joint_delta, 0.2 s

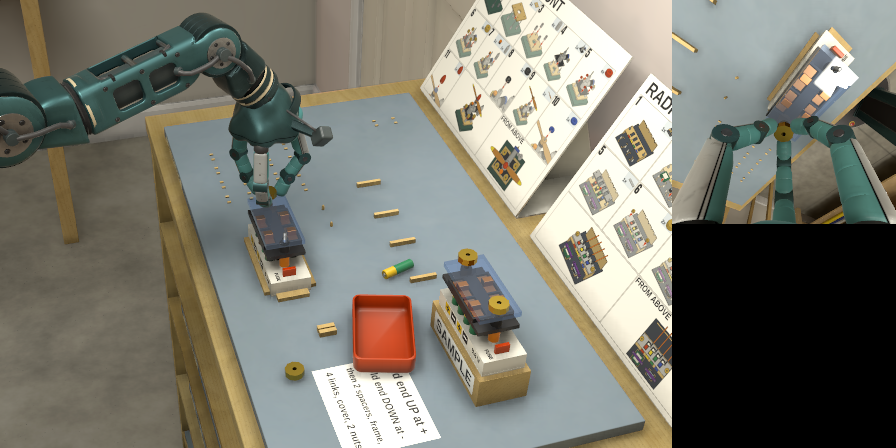R joints 9 18 82 -7 -62 -169, 546 -90 941, 0 0 -100, -94 33 0, 18, tips 0 -18 152, 15 9 152, -14 8 152. Torso joints 835. Base. Camera -174 -954 1737, 56 57 -61, 72 -69 2

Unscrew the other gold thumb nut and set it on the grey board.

R500500503500496501485t500510496i488493494m512494494 B500500500
